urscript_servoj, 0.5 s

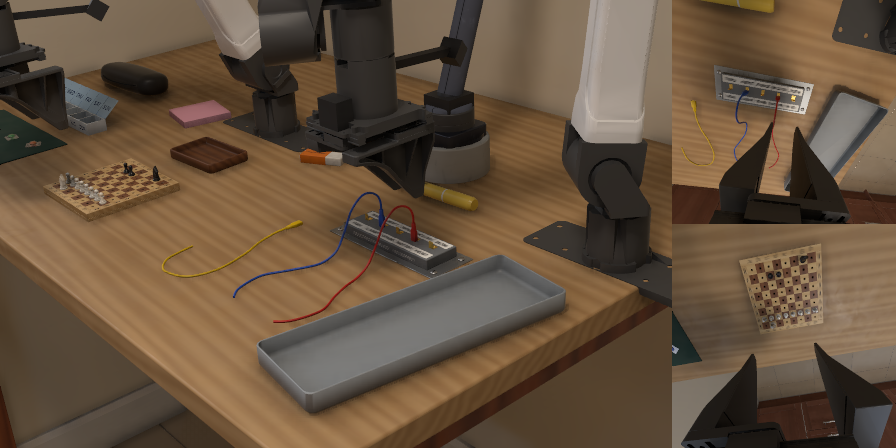R joints 0 25 74 81 88 -2, 398 -296 117, -1 4 -100, -3 100 4, 75. L joints 38 -5 116 69 90 37, 209 151 91, -1 0 -100, 2 100 0, 28. Camera 820 838 481, -54 -72 -42, -78 63 -7
servoj([-0.0053, 0.4438, 1.2977, 1.4123, 1.5303, -0.0343]) # right
rq_move(0) # right
servoj([0.6577, -0.0887, 2.0295, 1.2101, 1.5696, 0.6411]) # left
rq_move(160) # left

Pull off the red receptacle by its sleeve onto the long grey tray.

servoj([0.7359, -0.1041, 2.0521, 1.2032, 1.5697, 0.7214]) # left
